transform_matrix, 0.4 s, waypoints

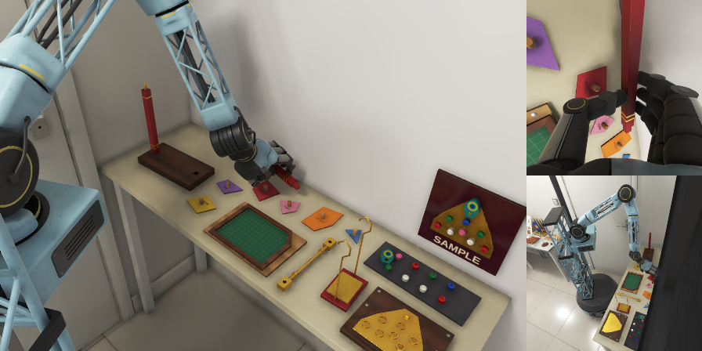R 672 -312 822, 57 -22 -79, 57 -59 58, 18, tips 0 9 162, 30 41 178, 0 50 179, -30 46 179. Camera -355 -544 1635, 77 19 -61, 25 -97 1
matrix: 0.591 0.566 0.575 0.672 0.778 -0.589 -0.221 -0.312 0.213 0.577 -0.788 0.822; gripper: 0.018; thumb: 0.000 0.009 0.162; index: 0.030 0.041 0.178; middle: 0.000 0.050 0.179; ring: -0.030 0.046 0.179

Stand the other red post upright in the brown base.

matrix: 0.625 0.192 0.757 0.684 0.583 -0.760 -0.289 -0.252 0.519 0.621 -0.587 0.861; gripper: 0.002; thumb: 0.000 0.014 0.158; index: 0.030 0.032 0.177; middle: 0.000 0.049 0.179; ring: -0.030 0.039 0.178
